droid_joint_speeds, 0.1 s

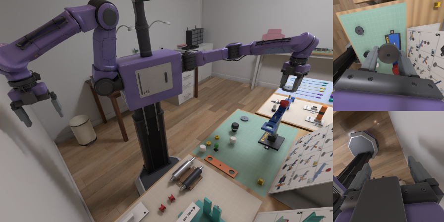R joints 170 -20 -71 128 41 -82 -55, 205 -487 397, 0 0 -100, 0 -100 0, 94. L joints 105 78 86 73 -45 -127 -53, 482 577 299, -1 0 -100, 100 -7 -1, 49. Torso joints 788. Base. Camera 850 -295 682, -77 36 -53, 48 87 -10

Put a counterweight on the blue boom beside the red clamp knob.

[0.00, 0.01, 0.00, 0.00, 0.00, 0.00, 0.00, 0.00, -0.02, -0.06, -0.04, -0.09, -0.03, 0.09, -0.08, 0.59, 0.000, 0.000, 0.000, 0.00]
